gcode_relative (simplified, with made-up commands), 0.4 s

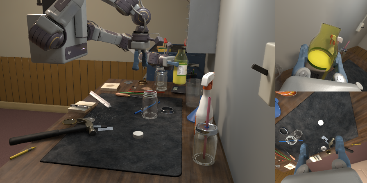R 422 -218 307, 0 0 -100, -26 -96 0, 72. L 578 101 267, 81 -59 0, -59 -81 0, 67. Base. Camera 570 -1164 483, -16 95 -28, 99 17 1

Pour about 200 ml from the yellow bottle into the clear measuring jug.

T2 G91 G1 X1.9 Y1.5 Z-0.2 A-0.1 B-0.1 C0.2 S57.6
